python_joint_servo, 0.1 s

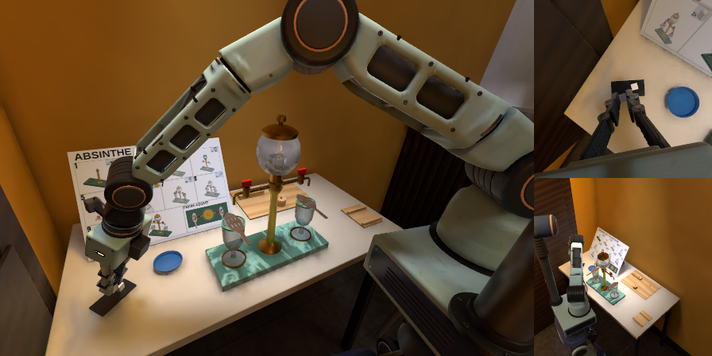R joints -63 59 14 78 -34 26 35, 271 650 75, 17 32 -93, 88 -48 0, 15. Torso joints 391. Base. Camera -164 459 535, 84 -28 -46, -29 -96 6
arm.servo_j([-1.091, 1.037, 0.242, 1.357, -0.596, 0.448, 0.607])
arm.gripper.move(0.015)
torso.move(0.391)
base.move(0.000, 0.000, 0.000)

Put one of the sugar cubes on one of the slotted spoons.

arm.servo_j([-1.219, 0.956, 0.077, 1.426, -0.522, 0.491, 0.926])
arm.gripper.move(0.010)
